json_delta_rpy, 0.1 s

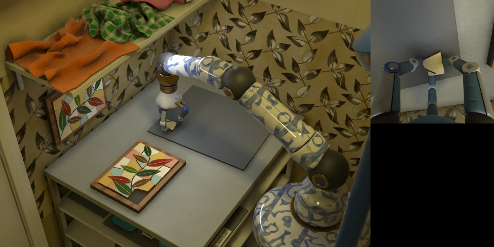R 657 -106 23, 1 0 -100, 74 68 0, 43, tips 0 -30 146, 26 15 146, -25 14 146. Base. Camera -162 1028 1206, 42 -63 -65, -84 -55 -1

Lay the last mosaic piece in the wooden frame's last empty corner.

{"arm": {"position": {"x": -0.1, "y": -0.2, "z": 1.6}, "grip": 0.20}}
